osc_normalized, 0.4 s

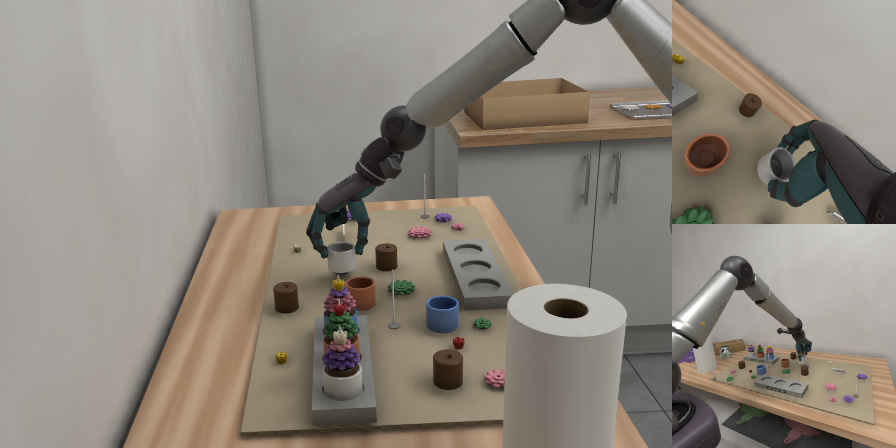R 716 -42 71, 1 0 -100, 100 7 1, 44, tips 15 17 124, 23 76 125, 6 75 125, -10 42 56, -22 42 51. Base. Camera 623 1150 575, 8 -93 -36, -100 -6 -5

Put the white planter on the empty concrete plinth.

[-0.532, 0.168, 0.035, 0.000, 0.000, 0.000, 0.39, 0.000, 0.000, 0.000, 0.000, 0.000, 0.000, 0.000, 0.000, 0.000, 0.003, 0.015, -0.010, 0.000, 0.000, 0.000, 0.000, 0.000, 0.000]
